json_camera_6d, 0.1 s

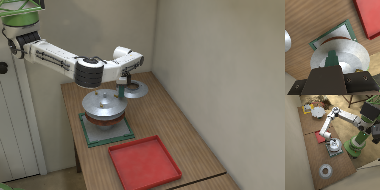R -108 -3 1445, -7 81 58, 1 58 -81, 0. Base. Camera 1044, 6 -81 -58
{"arm": {"position": [-0.108, -0.003, 1.445], "rotation": [0.998, 0.047, 0.050, 0.013, 0.583, -0.812], "gripper": 0.000}, "base": [0.000, 0.000, 0.000]}

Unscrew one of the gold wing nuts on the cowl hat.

{"arm": {"position": [-0.113, -0.015, 1.462], "rotation": [0.998, 0.044, 0.048, 0.013, 0.585, -0.811], "gripper": 0.000}, "base": [0.000, 0.000, 0.000]}
